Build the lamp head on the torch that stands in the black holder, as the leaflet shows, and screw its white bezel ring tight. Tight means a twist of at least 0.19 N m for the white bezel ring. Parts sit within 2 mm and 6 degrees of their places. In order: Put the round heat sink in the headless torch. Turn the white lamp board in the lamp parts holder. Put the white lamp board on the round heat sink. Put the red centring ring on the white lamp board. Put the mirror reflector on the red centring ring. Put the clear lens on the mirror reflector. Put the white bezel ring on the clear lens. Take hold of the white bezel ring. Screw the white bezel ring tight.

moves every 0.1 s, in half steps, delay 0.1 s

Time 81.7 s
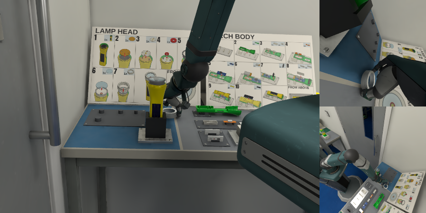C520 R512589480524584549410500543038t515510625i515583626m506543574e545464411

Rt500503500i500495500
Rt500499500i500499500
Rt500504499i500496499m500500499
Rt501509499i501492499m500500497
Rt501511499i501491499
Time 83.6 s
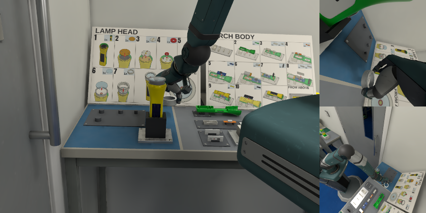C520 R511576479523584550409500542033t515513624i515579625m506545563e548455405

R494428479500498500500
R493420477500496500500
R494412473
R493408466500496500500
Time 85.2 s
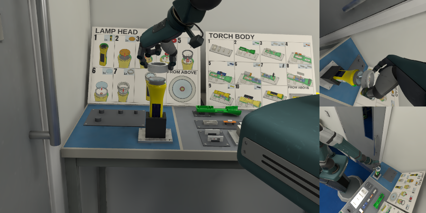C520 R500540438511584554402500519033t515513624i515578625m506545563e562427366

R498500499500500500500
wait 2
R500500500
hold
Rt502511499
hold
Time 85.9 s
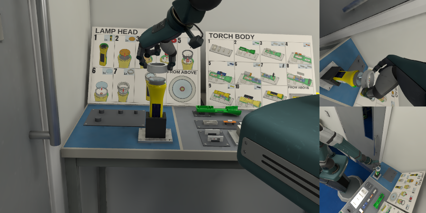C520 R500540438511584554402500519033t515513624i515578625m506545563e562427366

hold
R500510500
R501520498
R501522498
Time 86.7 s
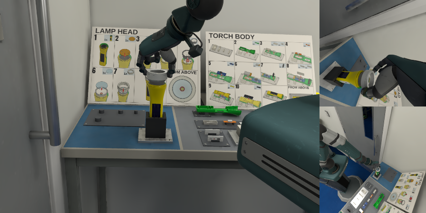C520 R500545438511584554402500519033t516513624i515578625m506545563e559429369

R501506498
R501504498t499511499
hold
hold
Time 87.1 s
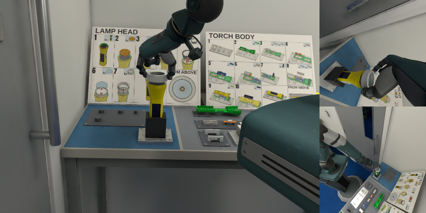C520 R500547438510584554402500519033t516513624i515578625m506545563e559429370

hold
R500508500
R499514502
R499514502
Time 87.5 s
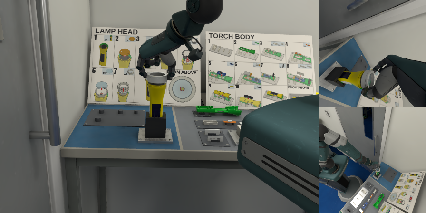C520 R500548438510584554402500519033t515513624i515578625m506545563e558429370

R501508503495506503500
R502502507471530511500
R500498513447558520500
R501496515437576530500t503511499
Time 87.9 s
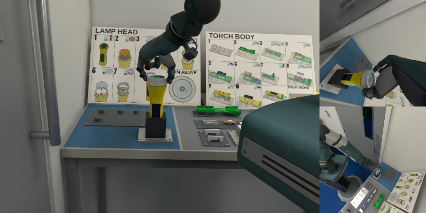C520 R500549438513591540406498533033t514514624i516579625m506545563e557430372

R504498514442584535500
R507500511452588543500
R510502508460588550500
R513502504469586555500
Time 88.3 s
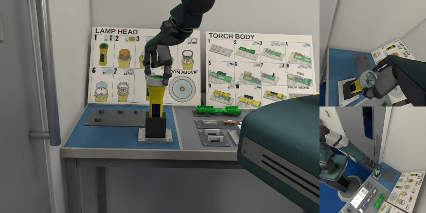C520 R500549439496600498442499581033t515513624i516578625m506545563e558430374

R514504503477582562500
R515506499485576571500
R516508497492566573500
R511504498496540549500
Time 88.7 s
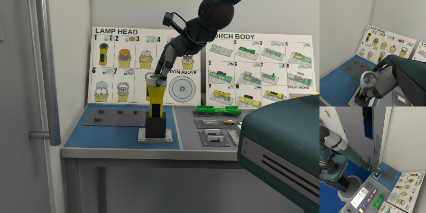C520 R501549439449586498495499600033t515513624i516578625m506545563e559430375

hold
R502500501501502504500
hold
hold
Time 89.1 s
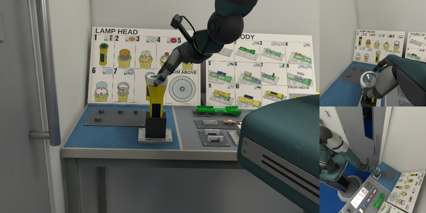C520 R502550439437577505507500600033t515513624i516578625m506545563e558432377

R497498501501498498500t501509499i500492499
R497498501499496496500t500503500i500497500
R497498501499494489500t500499500i500501500
R497496501500486481500t500497500i500503500
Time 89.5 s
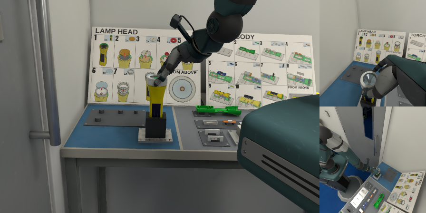C520 R502549439438579503505500600034t515513624i515579626m506545563e558432377

R491496503504466457500t500495500i500505500
R486494504508442437500
R485494501517426432500
R488494498524416436500t501500500m500499504
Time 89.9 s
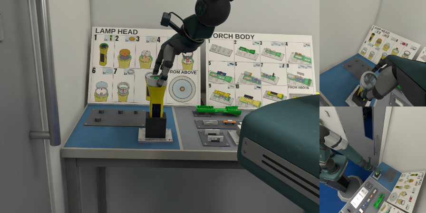C520 R501549439469595493475499597041t515508624i515584626m506545563e559430374

R489498494532412441500t500501500m500499507
R490500492541410448500m500499507
R491502489548410457500m500500506
R494502485557414462500m500500504
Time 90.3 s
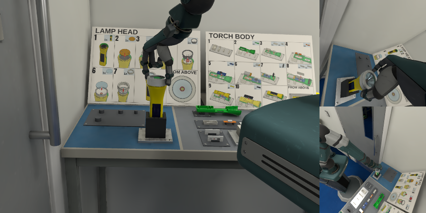C520 R500549439509599512422499563040t515509624i515584626m506543570e558430373

R499504483566420472500m500500503
R501506484570432479500
R501504490549458487500
hold
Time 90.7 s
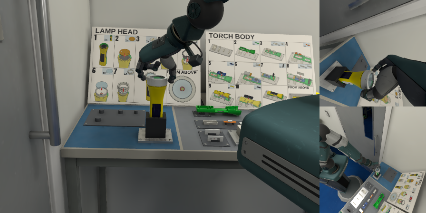C520 R500549438508580560401499514040t515509624i515584626m506543574e557430372

R500502500
R500500500500500500500
hold
Rt500505500i500496500
hold
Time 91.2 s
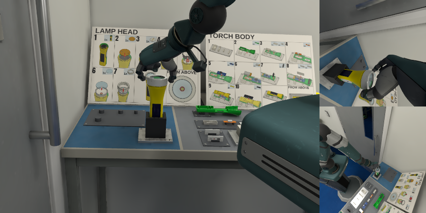C520 R500549438507577563401500511040t515509624i515584626m506543574e556430372

R500500500i500495500
Rt500499500i500495500
Rt500501500i500498500
Rt500506500i500495500m500500499
Rt501512499i501492499m500500497
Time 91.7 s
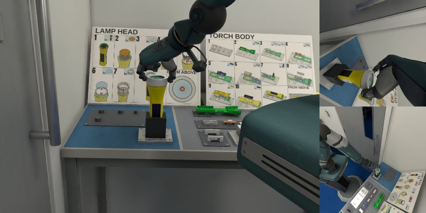C520 R500549438507577563401500511035t515512624i515579626m506543574e556430372

Ri501491499
R500500500495504503500t501512499i501489499m500500497
R499498508465528509500m500500497
R497496514437558517500m500500497
R499494515427578528500m500500497
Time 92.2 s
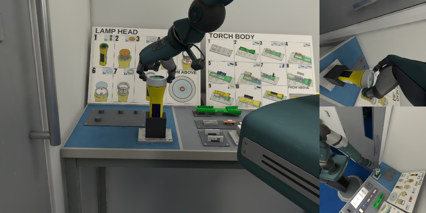C520 R500549438510583555402499519033t514513624i515579626m506543570e557430372

R502496513433588535500
R506498513445592543500m500500497
R509500510454594550500
R513502506463594559500m500500497
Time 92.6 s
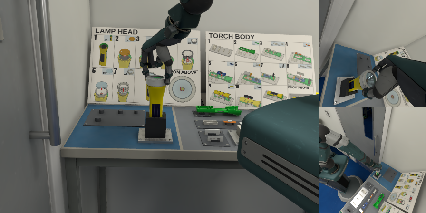C520 R500549439504600505430499572033t513513624i515578626m506543566e558430373

R516504503471590566500
R515506499483582575500t504512499m500501498
R516508497491570577500
R511504498497542554500
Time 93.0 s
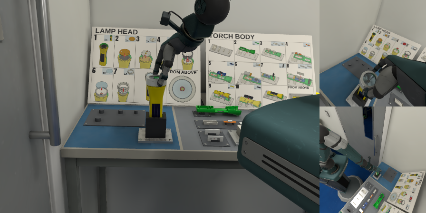C520 R501549439457590495488499599033t513513624i515579626m506544563e559430374

hold
R502500501501502504500
hold
Rt503509499i501492499
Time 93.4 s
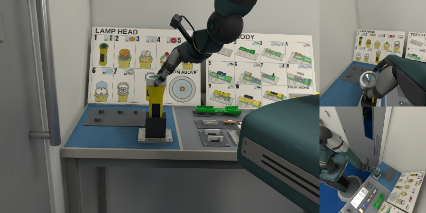C520 R502550439437577504507500600033t514514624i515579626m506544563e558432377

Rt501503500i500497500
R499498502499498496500t500499500i500501500
R497498501499494489500t500497500i500503500
R496498501500486481500t500495500i500505500
R491496501504464457500t500495500i500506500m500499505
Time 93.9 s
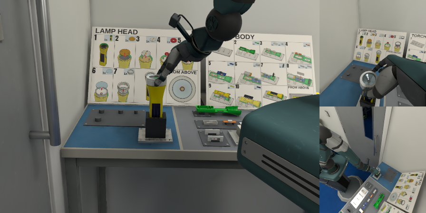C520 R502549439441581502504500600037t514511624i515581626m506544563e558431376

R488494504509442436500t501497500i500503500m500500506
R487494502517424432500t501500500m500500506
R486496497524416436500m500500506
R487498494532412443500m500500505
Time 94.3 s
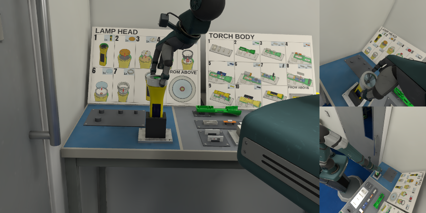C520 R501549439481598493461499592042t515508624i515585626m506544569e559430374

R490500492540410450500m500500504
R493502489548410457500
R494502485557414462500
R499504485567420470500
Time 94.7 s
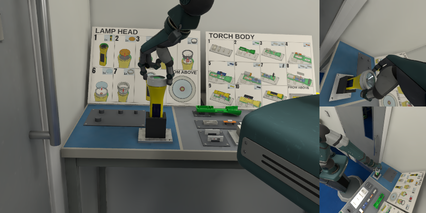C520 R500549439513596523413499550041t515509624i515585626m506544574e558430373

R501506484571430477500
R502504488548458489500
R501502496520484496500
hold
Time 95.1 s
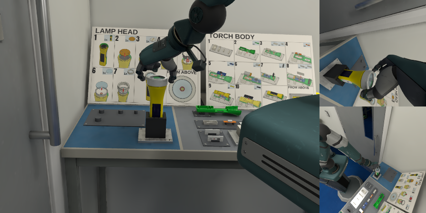C520 R500549438507577563401500511041t515509624i515585626m506544574e556430372

hold
Rt500504500i500497500
hold
Rt500504500i500497500
R500500500t500504500i500496500
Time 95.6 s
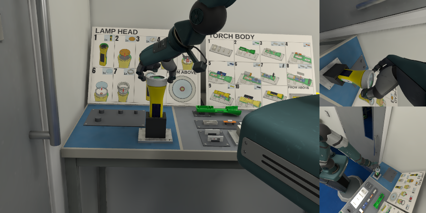C520 R500549438507577563401500511037t515512624i515583626m506544574e556430372

Ri500496500
Rt500499500i500495500
Rt500502500i500497500
Rt500507499i500494499m500500498
Rt501512499i501492499m500500497
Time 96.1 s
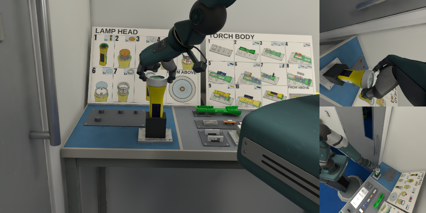C520 R500549438507577563401500511034t515513624i515579626m506544574e556430372

Rm500500497
R499500502493504502500t500512499i501489499m500500497
R497498508465528509500m500500497
R498494512437558517500m500500497
R501494515428578526500t502511499m500500497
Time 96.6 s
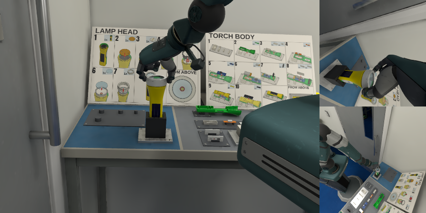C520 R500549438510583555402499519032t514514624i515579626m506544570e557430372

R503496516433588535500
R506498513445592543500t503512499m500500497
R509500510456594550500
R513502506463594559500m500500497
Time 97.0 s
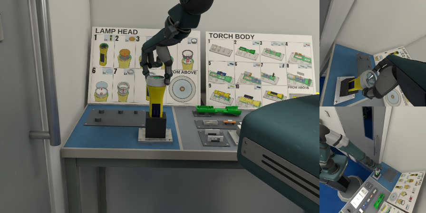C520 R500549439504600505430499572032t514514624i515579626m506544566e558430374

R514504503471590566500
R515506499481582574500
R516508497491570577500t504512499m500501499
R511504498497542554500
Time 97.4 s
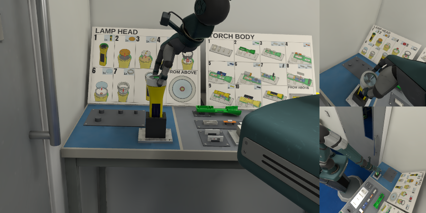C520 R501549439457590495488499599032t514514624i515579626m506544563e559430374

R506502500
R502500501501502504500
hold
R500500500500500500500t501509499i500492499
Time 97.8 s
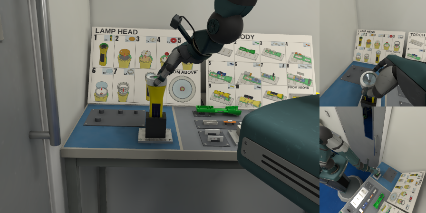C520 R502550439437577504507500600033t515514625i515579626m506545563e558432377

Rt500503500i500497500
R499500502499498496500t500499500i500501500
R499498502499494489500t500497500i500503500
R497498501500486481500t500495500i500505500
R491496503504464457500t500495500i500505500m500499505
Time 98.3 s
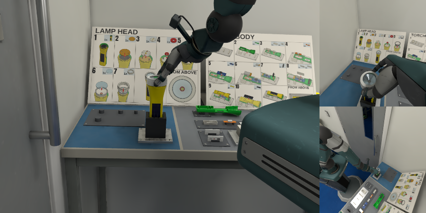C520 R502550439439580503505500600036t515512625i515581626m506545563e558431377

R486494504508442437500t500497500i500503500m500499506
R485492501517426432500t500499500m500500506
R486494497524416434500m500500506
R489498494532412441500t500501500m500500505
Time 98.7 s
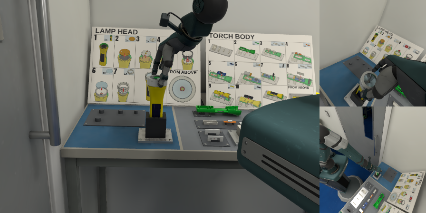C520 R501549439475596493468499595041t515508625i515585626m506544568e559430374

R490500492540410450500
R491502489548412457500m500500502
R494502485557414462500
R499506483567420470500
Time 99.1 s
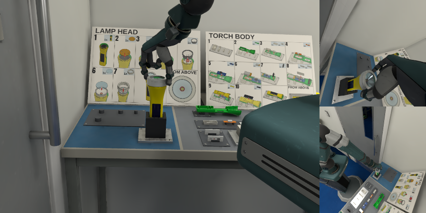C520 R500549439511598517418499557041t515509625i515585626m506544573e558430373

R501506484571430477500
R501504490548458489500
R501502496520484496500
hold
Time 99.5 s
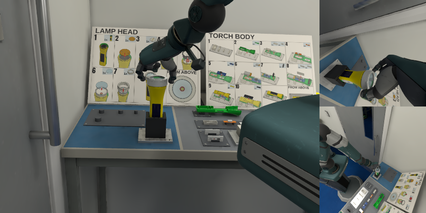C520 R500549438508578562401500512041t515509625i515585626m506544574e556430372

hold
Rt500504500i500496500
hold
Ri500496500
Rt500503500i500496500
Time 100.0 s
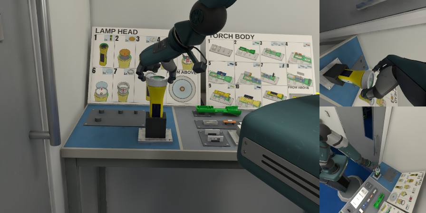C520 R500550438507577563401500511037t515511625i515582626m506544574e556431372

Rt500503500i500495500
Rt500499500i501500500
Rt500503500i501497500
Rt501508499i501493499m500500497
R499500502494504500500t501511499i501490499
R499498508466528507500m500500497
